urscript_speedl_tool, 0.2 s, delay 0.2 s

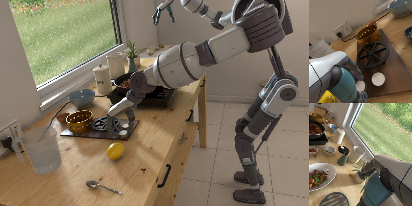R 55 247 1961, 0 100 0, -96 1 -29, 119, tips 21 -14 152, 30 130 154, 6 130 155. L -192 550 906, 1 100 0, 100 -1 3, 30, tips 21 -33 153, 30 -83 155, 5 -84 155. Base. Camera 1461, -4 43 90, 100 10 0

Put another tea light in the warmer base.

speedl(in_tool([0.000, 0.000, 0.000, 0.00, 0.00, 0.00]), a=5) # right
rq_move(0) # right
set_thumb([0.000, 0.000, 0.000]) # right
set_index([0.000, 0.000, 0.000]) # right
set_middle([0.000, 0.000, 0.000]) # right
speedl(in_tool([-0.001, -0.002, -0.095, 0.00, 0.00, 0.00]), a=5) # left
rq_move(223) # left
set_thumb([0.000, 0.000, 0.000]) # left
set_index([0.000, 0.000, 0.000]) # left
set_middle([0.000, 0.000, 0.000]) # left
set_base([0.000, 0.000, 0.00])
